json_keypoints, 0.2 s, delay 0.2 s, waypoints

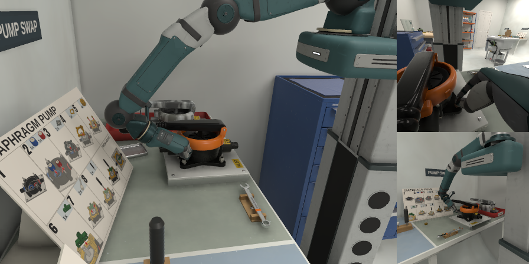R 468 38 74, -31 -53 -79, -88 47 3, 0, tips 16 40 123, 17 52 123, 7 45 63. Base. Camera 455 801 478, -3 -92 -39, -100 2 4
{"arm": {"points": [504.9, 101.9, 168.6, 476.3, 33.0, 74.1, 458.7, 42.5, 74.6], "thumb": [16.3, 39.9, 122.8], "index": [16.9, 52.1, 122.9], "middle": [6.9, 45.3, 62.8]}, "base": [0.0, 0.0, 0.000]}

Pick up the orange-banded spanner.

{"arm": {"points": [458.7, 147.5, 201.6, 462.0, 69.9, 108.7, 434.3, 86.2, 100.1], "thumb": [15.8, 26.1, 124.0], "index": [14.7, 66.0, 125.2], "middle": [5.7, 43.3, 73.2]}, "base": [0.0, 0.0, 0.001]}
